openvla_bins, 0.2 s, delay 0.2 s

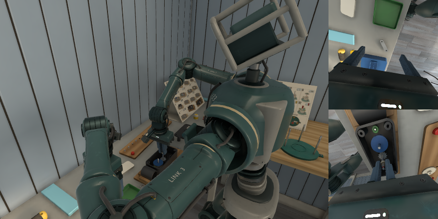R -7 195 895, 9 83 55, -84 -23 48, 13. L -178 237 584, 0 90 43, 85 23 -48, 99. Base. Camera 1494, 1 -90 -43

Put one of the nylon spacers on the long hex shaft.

128 137 132 128 128 128 0 128 128 128 128 128 128 229 128 128 128
